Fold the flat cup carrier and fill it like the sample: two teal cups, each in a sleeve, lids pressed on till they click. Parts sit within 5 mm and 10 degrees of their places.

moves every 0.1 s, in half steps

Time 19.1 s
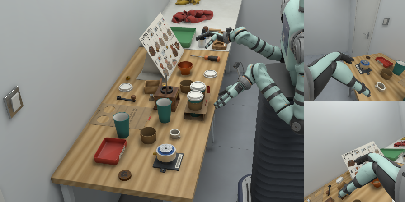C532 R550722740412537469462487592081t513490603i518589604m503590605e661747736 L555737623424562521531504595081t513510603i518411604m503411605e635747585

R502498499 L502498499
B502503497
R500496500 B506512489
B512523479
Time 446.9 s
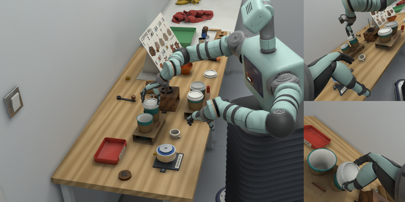C532 R481756656495599489407500537065t513505605i517582606m503582605e523732723 L534752598518594529584500446081t512511603i518411604m503410605e589694515

hold
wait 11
R503502501
R503508501
R503514501
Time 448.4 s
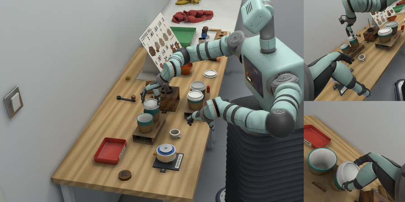C532 R481757656495599489407500537065t513505605i517582606m503582605e523732723 L534752598518594529584500446081t512511603i518411604m503410605e589694515

R503518501e507522497
R503516501
R501510502
hold
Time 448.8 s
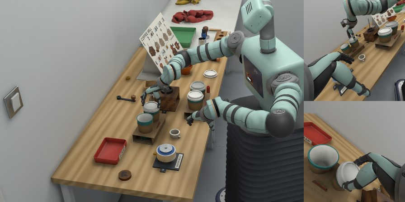C532 R481761656495599489407500537065t513505605i517582606m503582605e524736723 L534752598518594529584500446081t512511603i518411604m503410605e589694515

hold
hold
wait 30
Rt499514499m501493499
hold
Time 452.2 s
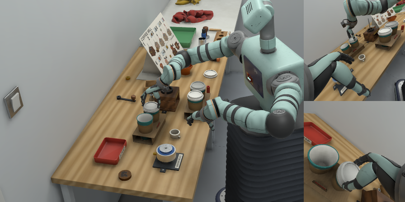C532 R481761656495599489407499537065t513505605i517582606m503582605e524736723 L534752598518594529584500446081t512511603i518411604m503410605e589694515

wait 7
Rt501513500
hold
hold
hold
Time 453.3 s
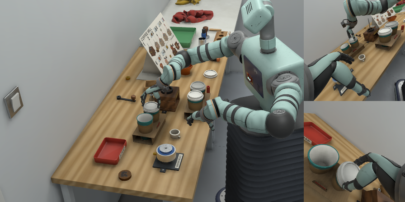C532 R481761656495599489407500537065t513504605i517582606m503582604e524736723 L534752598518594529584500446081t512511603i518411604m503410605e589694515

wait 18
R503498501t501512500m501494500
Rt500505500i500498500m500497500
Rt500499500i500501500m500501500
Rt500499500
Rt500498500i500501500m500502500
Rt500498500i500501500m500503500
Rt500496500i500502499m500505500
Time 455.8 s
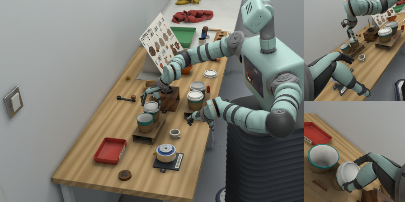C532 R481761656495599489407499537069t513502605i518584606m503584604e524736723 L534752598518594529584500446081t512511603i518411604m503410605e589694515

Rt500486498i500503499m500507500
Rt500484497i500504499m500505501
Rt500491498i500505498
Rt500498500m500500501
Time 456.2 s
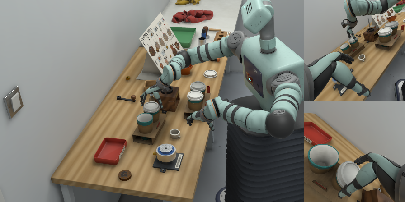C532 R481761656495599489407500537081t513488603i518587605m503591605e525736723 L534752598518594529584500446081t512511603i518411604m503410605e589694515

Rm500499500
hold
hold
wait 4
R503494501
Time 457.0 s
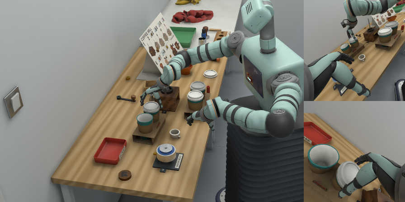C532 R481761656495599489407500537081t512489603i518589604m503590605e525736723 L534752598518594529584500446081t512511603i518411604m503410605e589694515

R503484501
R501472502
R501470502500490500500
R504472503500478500500
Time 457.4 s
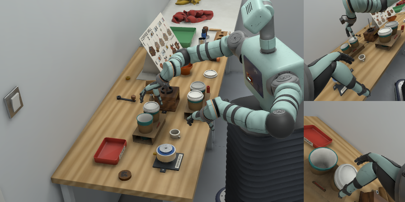C532 R481756656496599489405500532081t513489603i518589604m503590605e524733723 L534752598518594529584500446081t512511603i518411604m503410605e589694515

R504478503500472500500
R502486504500468500500
R501492502500464500500
R501492502498462501500
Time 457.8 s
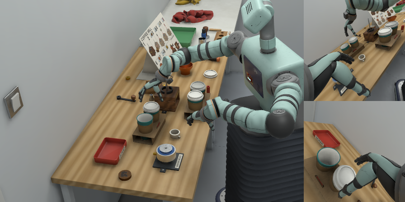C532 R481754657499599488401500510081t513489603i518589604m503590605e526734728 L534752598518594529584500446081t512511603i518411604m503410605e589694515

R502494504498464501500
R504496503500464500500
R503498501500464500500
R501498502500464500500e511514510
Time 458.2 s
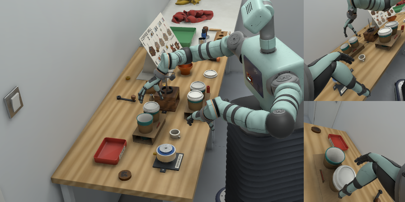C532 R481754657502599488402500479081t513489603i518589604m503590605e528736732 L534752598518594529584500446081t512511603i518411604m503410605e589694515

R501498502500464500500
R501498502500464500500
R501496502500464500500
R501496502500464500500
